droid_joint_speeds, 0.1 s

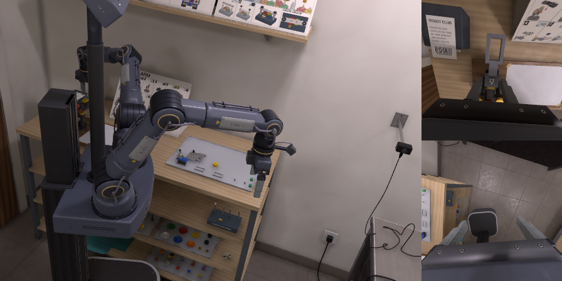R joints -16 31 -7 71 -16 82 13, 527 -188 359, 0 0 -100, 0 -100 0, 110. L joints 105 47 -46 55 48 77 -75, -246 688 175, 0 0 -100, 93 -37 0, 39. Torso joints 585. Base. Camera 272 -1218 1136, 7 85 -52, 99 -1 13

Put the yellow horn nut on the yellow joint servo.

[0.00, 0.00, 0.00, 0.00, 0.00, 0.00, 0.00, 0.00, -0.21, -0.29, -0.09, 0.24, -0.13, 0.06, 0.13, 0.64, 0.000, 0.000, 0.000, 0.00]
